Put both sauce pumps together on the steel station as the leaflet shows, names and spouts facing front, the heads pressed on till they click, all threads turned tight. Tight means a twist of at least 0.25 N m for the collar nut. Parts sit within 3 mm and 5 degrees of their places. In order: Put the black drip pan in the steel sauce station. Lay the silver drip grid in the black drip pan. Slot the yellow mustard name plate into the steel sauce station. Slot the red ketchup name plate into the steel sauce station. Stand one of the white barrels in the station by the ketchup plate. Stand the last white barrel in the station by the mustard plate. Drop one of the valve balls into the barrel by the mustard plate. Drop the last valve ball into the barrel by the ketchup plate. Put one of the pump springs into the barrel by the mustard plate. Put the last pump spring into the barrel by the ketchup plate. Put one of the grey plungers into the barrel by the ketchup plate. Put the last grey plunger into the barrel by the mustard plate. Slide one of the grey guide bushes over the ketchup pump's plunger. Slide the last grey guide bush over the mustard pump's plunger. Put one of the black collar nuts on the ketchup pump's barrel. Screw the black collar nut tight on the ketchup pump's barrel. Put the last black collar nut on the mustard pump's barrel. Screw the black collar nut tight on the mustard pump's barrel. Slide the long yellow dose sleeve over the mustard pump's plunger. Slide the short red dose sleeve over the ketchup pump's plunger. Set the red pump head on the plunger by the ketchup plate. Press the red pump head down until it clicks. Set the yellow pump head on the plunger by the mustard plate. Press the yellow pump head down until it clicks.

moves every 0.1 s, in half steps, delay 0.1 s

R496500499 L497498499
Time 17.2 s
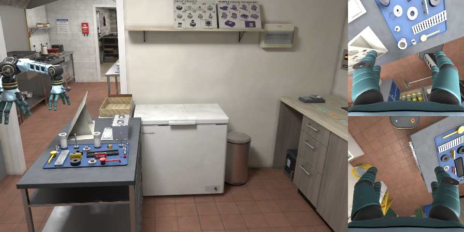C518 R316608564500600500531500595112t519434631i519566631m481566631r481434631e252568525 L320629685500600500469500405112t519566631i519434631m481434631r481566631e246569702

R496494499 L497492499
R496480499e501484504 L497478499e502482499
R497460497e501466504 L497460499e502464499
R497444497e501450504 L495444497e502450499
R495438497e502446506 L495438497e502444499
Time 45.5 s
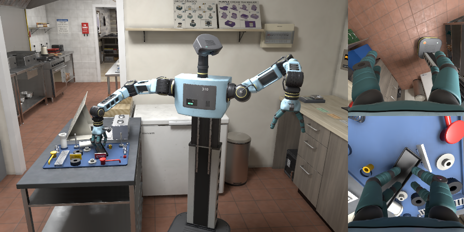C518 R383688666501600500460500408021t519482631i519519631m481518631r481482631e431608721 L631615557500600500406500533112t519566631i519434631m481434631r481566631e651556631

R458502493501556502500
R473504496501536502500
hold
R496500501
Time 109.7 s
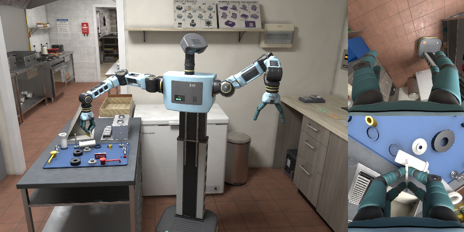C518 R357676699500600500425500433000t519495630i519509631m481508630r481494630e412594745 L619615588500600500404500527112t519566631i519434631m481434631r481566631e635556663

B489512500
B478524500
B469533501
B464538501
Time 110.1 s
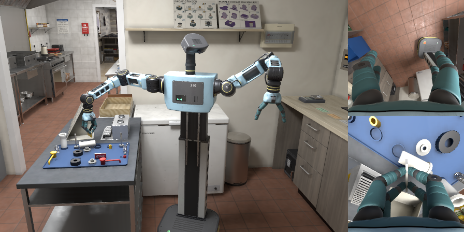C518 R362678701501600501426501433000t519495630i519509631m481508630r481494630e418594748 L623615590501600501404501527112t519566631i519434631m481434631r481566631e641556666

B464538501
B470532500
B480522500
hold
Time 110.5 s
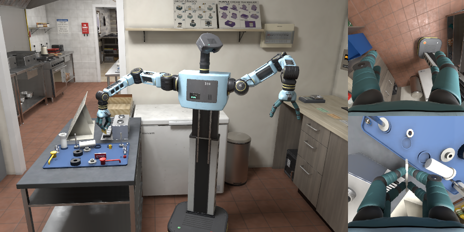C518 R384675712499600500426499433000t519495630i519509631m481508630r481494630e436594757 L646615602499600500404499527112t519566631i519434631m481434631r481566631e659556675

hold
hold
hold
hold
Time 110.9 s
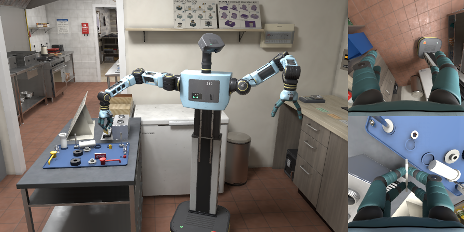C518 R384677712500600500426500433000t519495630i519509631m481508630r481494630e439595758 L646615602500600500404500527112t519566631i519434631m481434631r481566631e662556677

hold
hold
hold
hold
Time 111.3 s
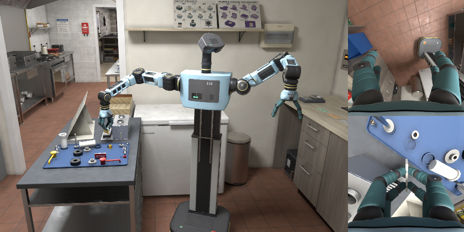C518 R385676712500600500426500433000t519495630i519509631m481508630r481494630e439594759 L647615602500600500404500527112t519566631i519434631m481434631r481566631e662556677

hold
hold
hold
R504496505500502500500
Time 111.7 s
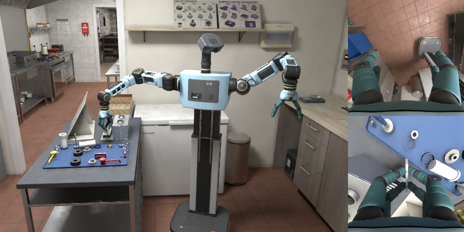C518 R384677712500600500426500433000t519495630i519509631m481508630r481494630e439594759 L646615602500600500404500527112t519566631i519434631m481434631r481566631e662556677

R504486518500510500500
R505476534500520500500
R509462554500530500500
R511454566500538500500t500526483i500459467m500460467
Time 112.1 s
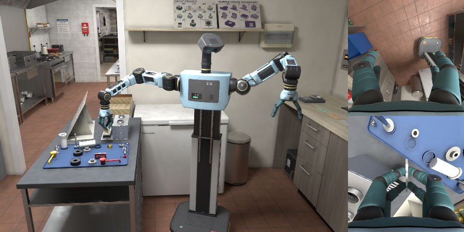C518 R385675714500600500423500437000t519495630i519509631m481508630r481494630e440594760 L646615602500600500404500527112t519566631i519434631m481434631r481566631e662556677

R513452574500542500500
R514454575500544500500
R514460575500544500500
R512464576499544498500
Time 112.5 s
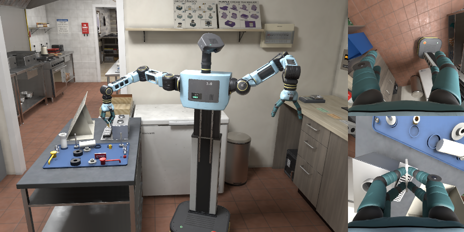C518 R386668725500600500411500455000t519495630i519509631m481508630r481494630e447591767 L647615602500600500404500527112t519566631i519434631m481434631r481566631e662556677

R512470576499544498500e541490531
R511478572500542500500e541494529
R511498561500536500500e530502522
R508516546500526500500
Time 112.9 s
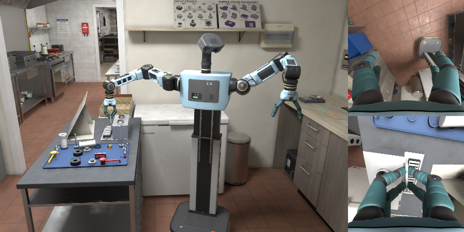C518 R388662737500600499402500478000t519495630i519509631m481508630r481494630e454589772 L647615602500600500404500527112t519566631i519434631m481434631r481566631e662556677

R507520527500516500500
R502514514
hold
hold
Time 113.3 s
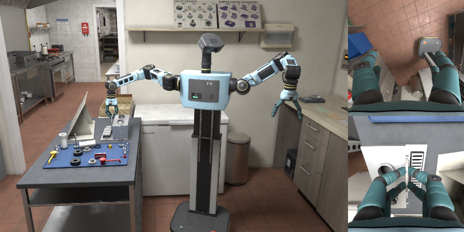C518 R389665743500600499400500490000t519495630i519509631m481508630r481494630e457590774 L647615602500600500404500527112t519566631i519434631m481434631r481566631e662556677

hold
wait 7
R501500497
hold
hold
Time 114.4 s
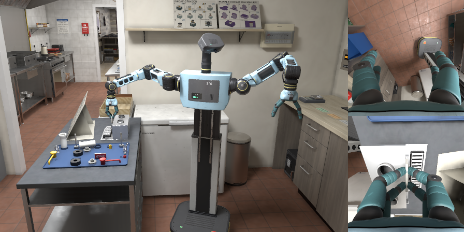C518 R389665743500600499400500490000t519495630i519509631m481508630r481494630e457590774 L647615602500600500404500527112t519566631i519434631m481434631r481566631e662556677

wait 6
R499506503
R497512505
R497518505
R499518504
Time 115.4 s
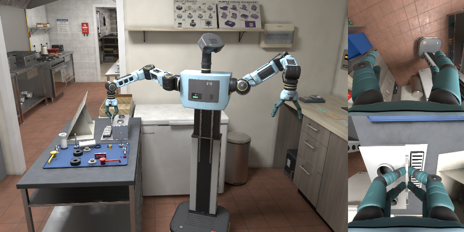C518 R389666743500600499400500490000t519495630i519509631m481508630r481494630e456590774 L647615602500600500404500527112t519566631i519434631m481434631r481566631e662556677

R501516502
R500514500
hold
hold
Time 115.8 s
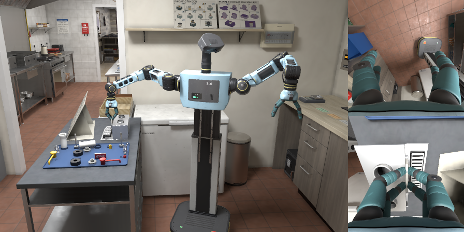C518 R389669744500600499400500491000t519495630i519509631m481508630r481494630e456591774 L647615602500600500404500527112t519566631i519434631m481434631r481566631e662556677

hold
hold
R502512499
R502524499
R502528499
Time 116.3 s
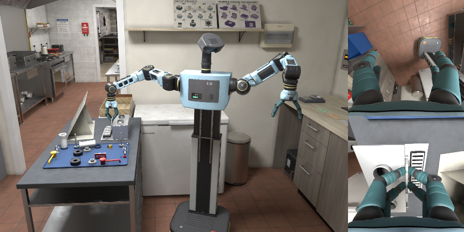C518 R389670744500600499400500490000t519495630i519509631m481508630r481494630e455591774 L647615602500600500404500527112t519566631i519434631m481434631r481566631e662556677

R501524502
R501514502
hold
Rt500525484i500459466m500460466
